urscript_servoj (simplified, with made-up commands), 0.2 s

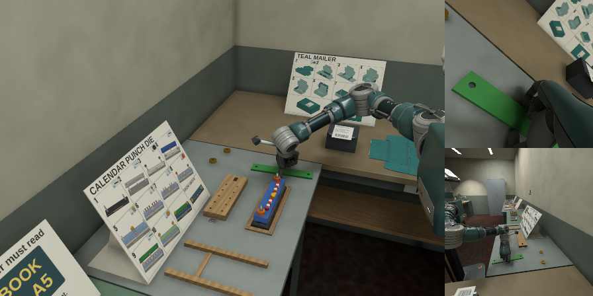R joints 74 70 -94 103 53 -99 134, 457 -426 800, 0 0 -100, -11 -99 0, 31, tips 16 15 107, 16 79 108, 6 44 74, -10 40 66, -21 39 60. Torso joints 632. Base. Camera 459 885 1632, 15 -86 -49, -99 -17 0
servoj([1.2935, 1.2166, -1.6404, 1.8031, 0.9179, -1.7225, 2.3369])
rq_move(173)
set_thumb([0.016, 0.015, 0.107])
set_index([0.016, 0.079, 0.108])
set_middle([0.006, 0.044, 0.074])
set_ring([-0.010, 0.040, 0.066])
set_little([-0.021, 0.039, 0.060])
set_torso([0.632])
set_base([0.000, 0.000, 0.0000])

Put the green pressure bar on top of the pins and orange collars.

servoj([1.2893, 1.2116, -1.6537, 1.7983, 0.9145, -1.7098, 2.3479])
rq_move(175)
set_index([0.016, 0.079, 0.107])
set_middle([0.006, 0.044, 0.075])
set_little([-0.021, 0.039, 0.059])
set_torso([0.634])
set_base([0.000, 0.000, -0.0004])
